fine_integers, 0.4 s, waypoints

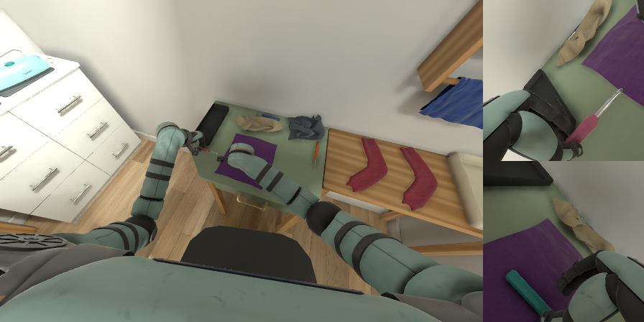R 478 50 798, 0 0 -100, 99 -17 0, 30, tips 13 18 105, 17 61 105, 4 60 105. L 498 249 829, 0 0 -100, -97 23 0, 9, tips 13 -27 105, 18 -48 106, 3 -48 106. Base. Camera 107 11 1398, 52 8 -85, 13 -99 -1
47808,5020,79775,-23970,-20290,-62,3037,1284,1750,10474,1733,6052,10544,376,6042,10509,49760,24868,82923,-19518,24611,28,873,1279,-2659,10499,1781,-4771,10629,340,-4812,10554,0,0,0

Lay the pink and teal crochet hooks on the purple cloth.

50749,-4358,80362,-19072,-24999,-1,3034,1308,1719,10449,1729,6000,10546,379,6050,10506,49729,24731,82899,-19518,24611,29,0,1390,-3656,10192,1707,-4143,10423,355,-4483,10423,0,0,0
